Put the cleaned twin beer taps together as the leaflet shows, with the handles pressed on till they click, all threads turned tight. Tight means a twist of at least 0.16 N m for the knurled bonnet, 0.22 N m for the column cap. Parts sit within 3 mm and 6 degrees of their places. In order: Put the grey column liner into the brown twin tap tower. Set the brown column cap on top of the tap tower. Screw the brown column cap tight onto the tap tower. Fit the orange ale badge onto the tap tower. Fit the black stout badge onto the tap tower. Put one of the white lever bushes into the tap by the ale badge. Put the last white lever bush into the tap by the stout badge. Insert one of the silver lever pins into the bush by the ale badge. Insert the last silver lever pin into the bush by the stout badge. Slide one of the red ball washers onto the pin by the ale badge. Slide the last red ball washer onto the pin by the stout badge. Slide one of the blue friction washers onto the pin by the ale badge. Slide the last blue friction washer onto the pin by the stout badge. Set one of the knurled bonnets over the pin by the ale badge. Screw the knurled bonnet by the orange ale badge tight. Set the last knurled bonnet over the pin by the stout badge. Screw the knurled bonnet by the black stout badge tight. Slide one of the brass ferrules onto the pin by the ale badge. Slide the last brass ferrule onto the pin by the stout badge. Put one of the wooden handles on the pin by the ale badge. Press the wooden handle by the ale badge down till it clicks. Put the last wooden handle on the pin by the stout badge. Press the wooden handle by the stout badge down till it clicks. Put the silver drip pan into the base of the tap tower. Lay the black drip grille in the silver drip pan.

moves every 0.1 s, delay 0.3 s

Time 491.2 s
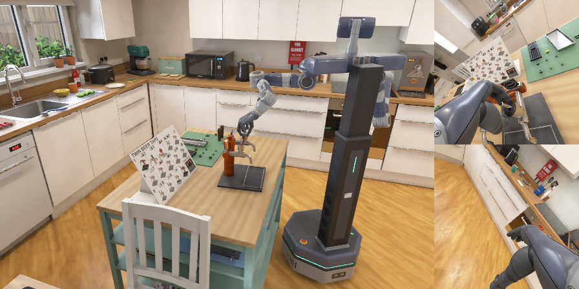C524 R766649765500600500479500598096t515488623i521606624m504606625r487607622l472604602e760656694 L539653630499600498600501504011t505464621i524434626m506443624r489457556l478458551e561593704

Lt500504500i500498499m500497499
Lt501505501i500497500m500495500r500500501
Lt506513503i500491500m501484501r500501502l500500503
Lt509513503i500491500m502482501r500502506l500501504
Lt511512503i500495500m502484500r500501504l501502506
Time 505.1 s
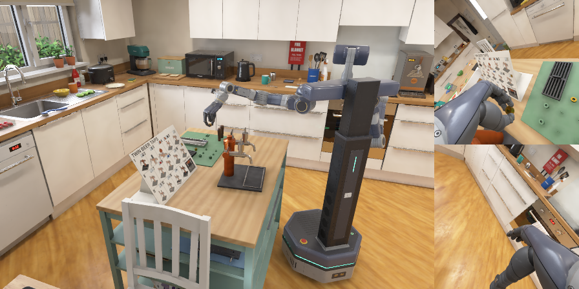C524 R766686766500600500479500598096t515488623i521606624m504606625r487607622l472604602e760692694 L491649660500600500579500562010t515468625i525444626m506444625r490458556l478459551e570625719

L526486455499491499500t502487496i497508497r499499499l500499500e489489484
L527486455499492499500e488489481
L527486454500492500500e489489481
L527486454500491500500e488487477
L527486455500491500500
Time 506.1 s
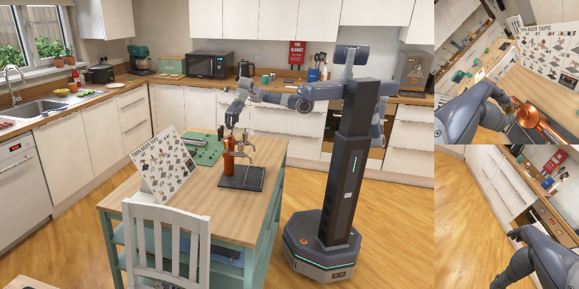C524 R766685766500600500479500598096t515488623i521606624m504606625r487607622l472604602e759692694 L521634611500600500555500584010t515468625i523443626m506444625r490457556l478458551e558614696

L508510486500498500500
L504509495
hold
L501500499
hold
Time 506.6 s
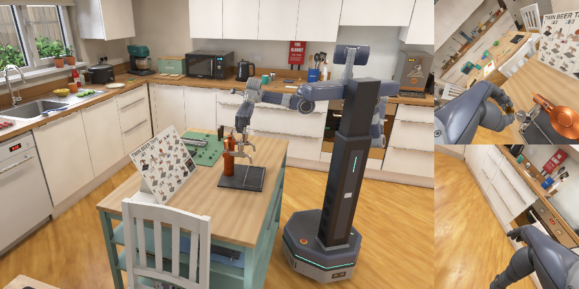C524 R766685766500600500479500598096t515488623i521606624m504606625r487607622l472604602e759692694 L530634595501600499546500589010t515468625i523443626m506444625r490457556l478458551e556613687

hold
Lt500486496m500505498
L501500500
hold
L501500500
hold
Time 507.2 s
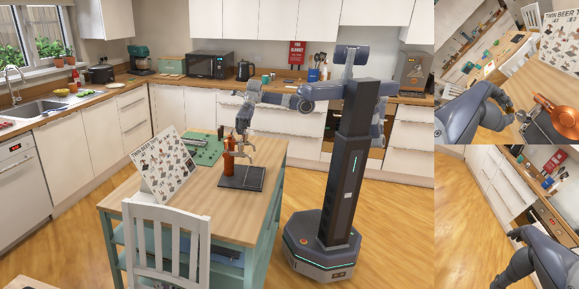C524 R766685766500600500479500598096t515488623i521606624m504606625r487607622l472604602e759692694 L530635595501600499546501589010t514468625i523443626m506444625r490457556l478458551e556613687

hold
L501504500500499502500
L502509500500499503500
L501511500
L501510500
L501508500
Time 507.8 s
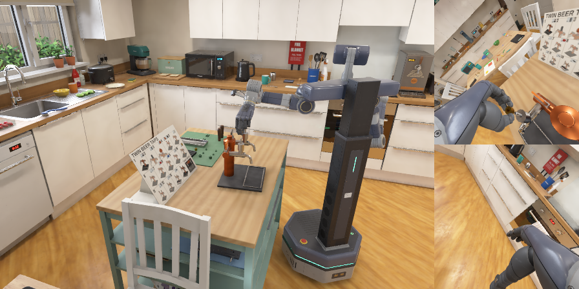C524 R766685766500600500479500598096t515488623i521606624m504606625r487607622l472604602e759692694 L530636596499600499546501589010t514468625i523443626m506444625r490457556l478458551e556615688

L500506499
L501503499
L501501499
hold
hold
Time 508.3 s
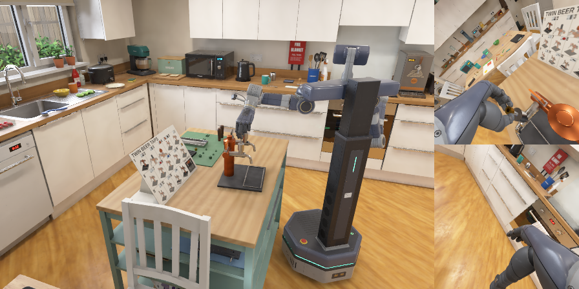C524 R766685766500600500479500598096t515488623i521606624m504606625r487607622l472604602e759692694 L530641596498600499546502589010t514468625i523443626m506444625r490457556l478458551e556617689

L501505499
L502510499
L501512500
L500511500
L501509499e501500503
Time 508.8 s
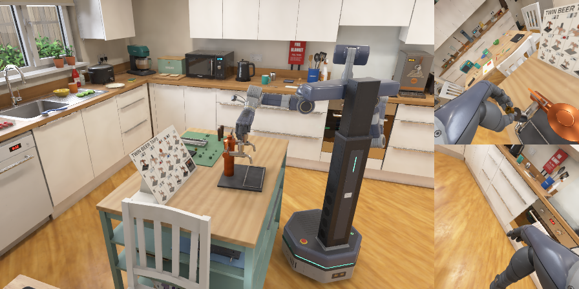C524 R766685766500600500479500598096t515488623i521606624m504606625r487607622l472604602e759692694 L530643596498600499546502589010t514468625i523443626m506444625r490457556l478458551e556619689

Re500500501 L501507499e500499502
Le500501500
hold
hold
hold
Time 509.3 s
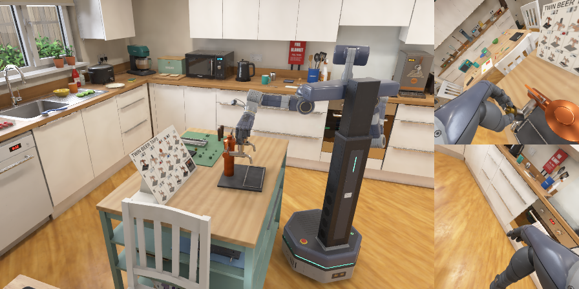C524 R766685766500600500479500598096t515488623i521606624m504606625r487607622l472604602e759692695 L530648596498600499546502589010t514468625i523443626m506444625r490457556l478458551e556620691

Lt501493498i499505498m500503499
Lt500501500i500501500m500501500
Lt500502500i500498500m500498500
Lt500502500i500497500m500497500
Lt500503500i500496500m500496500
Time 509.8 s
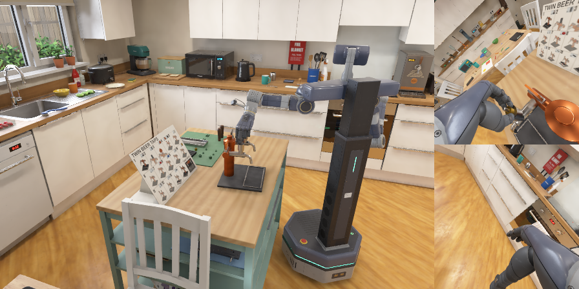C524 R766685766500600500479500598096t515488623i521606624m504606625r487607622l472604602e759692694 L530648596498600499546502589011t514469625i523443626m506443626r490457556l478458551e556620691

Lt500506500i500491500m500491500r500501502l500501501
Lt501507500i500489500m500488500r501503504l501503503
Lt501504500r500501505l500501504
Lm500495500r500501503l501501503
Lr500499504l501501506
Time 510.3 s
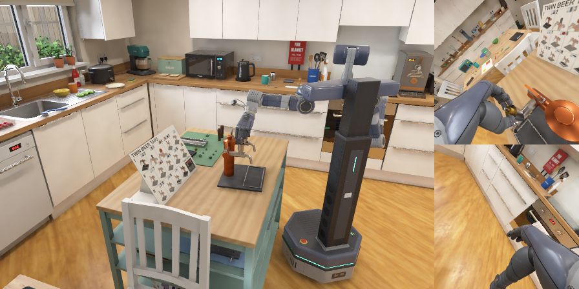C524 R766685766500600500479500598096t515488623i521606624m504606625r487607622l472604602e759692694 L530648596498600499546502589027t514476625i523434626m506434625r490458558l478459552e556620691

hold
Lr500499503
Lr500500502
hold
L501493499r500501501
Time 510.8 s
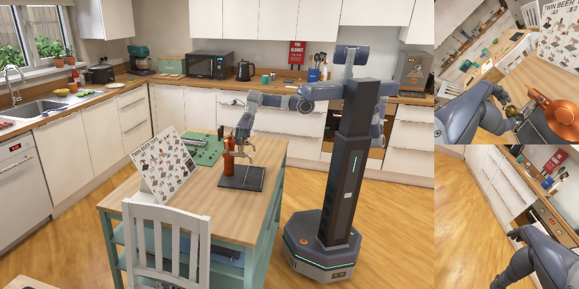C524 R766685766500600500479500598096t515488623i521606624m504606625r487607622l472604602e759692694 L530648596498600499546502589033t515477625i523430626m506429626r490458564l479461559e556620691

L501480500r500501501
L496471508501503500500
L488469521501507500500r500501501
L480476533500511500500
L474489542500514500500e509494525
L472499545500515500500e510499527
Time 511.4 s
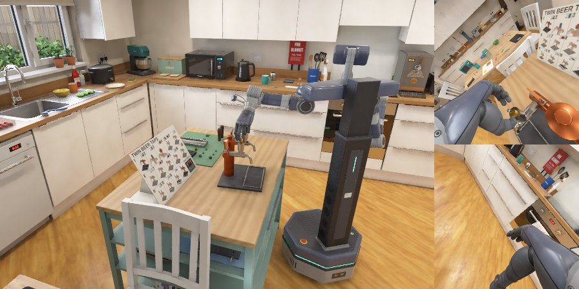C524 R766685766500600500479500598096t515488623i521606624m504606625r487607622l472604602e759692694 L528639598498600500548501587033t515477625i523429626m506429626r490459565l479461559e557615692

L472504545500515500500e510503525
L472509544500515500500e510505523
L473515543500515500500e510507521
L474519542500514500500e510512520
L475522540500513500500e509514517
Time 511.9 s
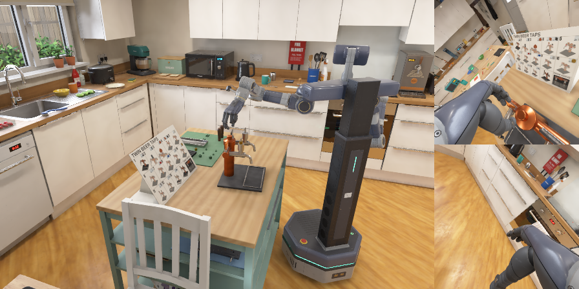C524 R766685766500600500479500598096t515488623i521606624m504606625r487607622l472604602e759692694 L513636622498600499570502571033t515477625i523429626m506429626r490460566l479461559e562615705

L475525539500513500500e509512515
L476528538501513500500
L477529538501513500500
L477530537500513500500
L477531536500512500500
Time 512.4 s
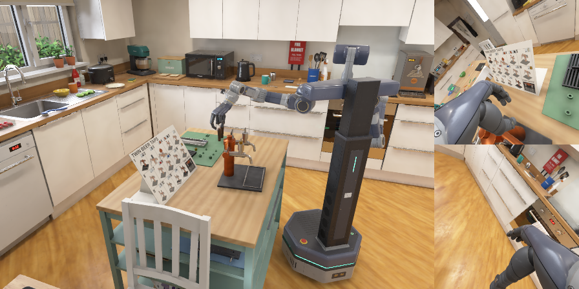C524 R766686766500600500479500598096t515488623i521606624m504606625r487607622l472604602e759692694 L498648646499600499586501550033t515477625i523429626m506429626r490460566l479461559e567622715

L478532536500512500500e505514505
L478532535500512500500e504512503
L478532535500512500500e503513501
L478533535501512501500e500512498
L478532535501512501500
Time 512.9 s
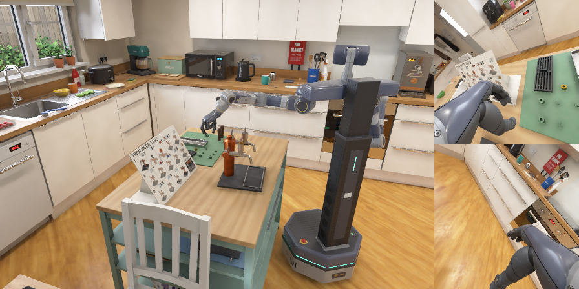C524 R766685766500600500479500598096t515488623i521606624m504606625r487607622l472604602e759692694 L485666666500600500596500528033t515477625i523429626m506429626r490460566l479461559e570630718

L478532535500511500500
L478532535500511500500
L479532534500512501500
L480532532501511501500
L484528526501509500500
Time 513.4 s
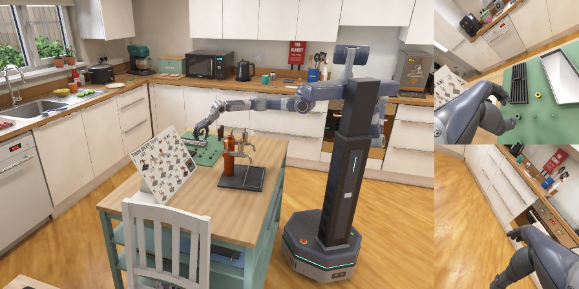C524 R766685766500600500479500598096t515488623i521606624m504606625r487607622l472604602e759692694 L472685687501600500600499506033t515477625i523429626m506429625r490460566l479461559e569638714

L490523515500505500500
L496515505500502501500
hold
hold
L501498499
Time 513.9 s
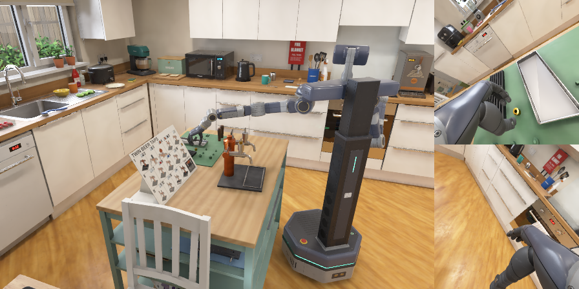C524 R766685766500600500479500598096t515488623i521606624m504606625r487607622l472604602e759692694 L463701701501600500599499490033t515477625i523429626m506429626r490460566l479461559e565642705

hold
L500503499
L500509500
L501513499
L501513499
